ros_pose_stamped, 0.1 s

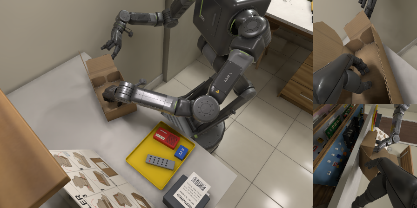R 524 -223 890, 85 18 -50, -16 98 7, 96, tips 15 -12 123, 24 106 124, 7 106 125, -10 40 66, -21 39 60. L 545 88 850, 7 -5 -100, -36 93 -7, 23, tips 15 -28 126, 24 -66 126, 6 -65 125, -10 -40 66, -21 -39 59. Base. Camera 572 712 1664, -20 -55 -81, -94 33 1
right_pose: {position: {x: 0.5236, y: -0.2231, z: 0.8903}, orientation: {x: -0.055, y: 0.863, z: 0.070, w: 0.497}}
right_gripper: {position: 0.0960}
right_thumb: {thumb_x: 0.0153, thumb_y: -0.0121, thumb_z: 0.1230}
right_index: {index_x: 0.0237, index_y: 0.1059, index_z: 0.1242}
right_middle: {middle_x: 0.0070, middle_y: 0.1060, middle_z: 0.1252}
right_ring: {ring_x: -0.0101, ring_y: 0.0397, ring_z: 0.0665}
right_little: {little_x: -0.0215, little_y: 0.0387, little_z: 0.0596}
left_pose: {position: {x: 0.5449, y: 0.0878, z: 0.8502}, orientation: {x: -0.184, y: 0.982, z: -0.028, w: 0.028}}
left_gripper: {position: 0.0226}
left_thumb: {thumb_x: 0.0149, thumb_y: -0.0279, thumb_z: 0.1255}
left_index: {index_x: 0.0237, index_y: -0.0656, index_z: 0.1257}
left_middle: {middle_x: 0.0065, middle_y: -0.0654, middle_z: 0.1248}
left_ring: {ring_x: -0.0099, ring_y: -0.0400, ring_z: 0.0659}
left_little: {little_x: -0.0214, little_y: -0.0390, little_z: 0.0595}
base: {forward: 0.0000, left: 0.0000, turn_left: 0.000}

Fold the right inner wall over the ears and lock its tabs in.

right_pose: {position: {x: 0.5288, y: -0.1930, z: 0.9159}, orientation: {x: -0.099, y: 0.857, z: 0.123, w: 0.490}}
right_thumb: {thumb_x: 0.0153, thumb_y: -0.0121, thumb_z: 0.1233}
right_index: {index_x: 0.0239, index_y: 0.1063, index_z: 0.1240}
right_middle: {middle_x: 0.0063, middle_y: 0.1068, middle_z: 0.1251}
right_ring: {ring_x: -0.0101, ring_y: 0.0397, ring_z: 0.0664}
right_little: {little_x: -0.0219, little_y: 0.0389, little_z: 0.0598}
left_pose: {position: {x: 0.5428, y: 0.0884, z: 0.8378}, orientation: {x: -0.184, y: 0.982, z: -0.031, w: 0.025}}
left_gripper: {position: 0.0233}
left_thumb: {thumb_x: 0.0170, thumb_y: -0.0279, thumb_z: 0.1260}
left_index: {index_x: 0.0237, index_y: -0.0655, index_z: 0.1257}
left_middle: {middle_x: 0.0065, middle_y: -0.0653, middle_z: 0.1248}
left_ring: {ring_x: -0.0100, ring_y: -0.0398, ring_z: 0.0656}
left_little: {little_x: -0.0207, little_y: -0.0390, little_z: 0.0590}
